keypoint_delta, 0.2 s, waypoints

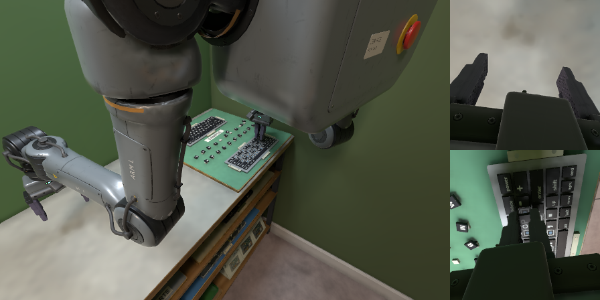R 161 556 889, 0 100 0, 85 0 -53, 15. L -453 502 430, 0 100 0, 76 0 65, 94. Base. Camera 606, 0 58 81, 100 0 0

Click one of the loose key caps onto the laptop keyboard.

R500500500506501498493501501 L500500500 B500500500
